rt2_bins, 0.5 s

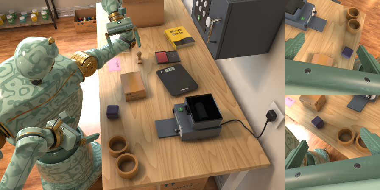R 405 -19 1050, -2 79 -61, 100 1 -2, 110. L 295 366 1112, 64 -40 -65, -57 -82 -5, 110. Camera 873 -260 1749, -41 52 -75, 80 59 -3

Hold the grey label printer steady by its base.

0 138 144 120 120 131 124 0 149 124 128 131 131 140 0
